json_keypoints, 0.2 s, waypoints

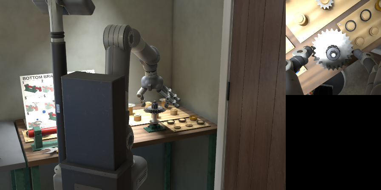R 573 26 136, 32 2 -95, 14 -99 3, 98, tips 0 -62 176, 30 121 160, 0 59 178, -30 125 157. Base. Camera -1137 -600 683, 89 36 -26, 37 -93 -1
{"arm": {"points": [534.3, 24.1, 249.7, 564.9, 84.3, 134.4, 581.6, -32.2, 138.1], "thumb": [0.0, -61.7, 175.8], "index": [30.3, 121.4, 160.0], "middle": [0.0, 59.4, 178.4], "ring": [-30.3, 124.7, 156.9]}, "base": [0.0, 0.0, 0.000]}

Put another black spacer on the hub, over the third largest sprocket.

{"arm": {"points": [545.3, 20.2, 267.3, 577.4, 69.8, 151.8, 587.2, -28.7, 154.6], "thumb": [0.0, -52.9, 175.8], "index": [30.3, 124.3, 156.4], "middle": [0.0, 48.4, 177.9], "ring": [-30.3, 124.1, 156.6]}, "base": [-0.1, 0.0, 0.000]}
